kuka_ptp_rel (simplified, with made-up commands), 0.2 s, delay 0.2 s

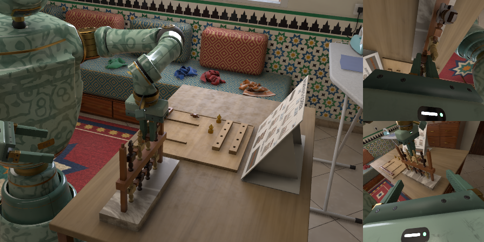R joints 89 76 -82 131 -69 27 -42, 462 -157 264, 36 88 -33, 93 -38 0, 110. L joints 112 29 -97 93 -120 118 -41, 516 129 207, -6 14 -99, -91 -42 0, 14. Torso joints 280. Base. Camera 1219 -505 752, -60 66 -46, 72 69 6

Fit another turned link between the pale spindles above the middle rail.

L: PTP_REL {A1 -0.28, A2 0.13, A3 0.11, A4 0.70, A5 -0.09, A6 -0.16, A7 0.69}
L: GRIP(0.0)
